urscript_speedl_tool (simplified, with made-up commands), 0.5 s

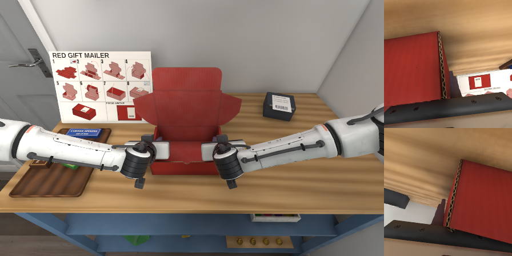R 103 489 442, 6 58 81, -99 12 -1, 17. L -133 490 441, 0 59 80, -100 0 0, 9. Base. Head 0 44. Camera 1372, 0 69 72, 100 0 0

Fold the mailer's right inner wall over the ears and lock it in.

right: speedl(in_tool([0.003, 0.001, 0.002, 0.00, 0.00, 0.00]), a=5)
right: rq_move(226)
left: speedl(in_tool([0.000, 0.000, 0.000, 0.00, 0.00, 0.00]), a=5)
left: rq_move(255)
set_base([0.000, 0.000, 0.000])
set_head([0.00, 0.00])
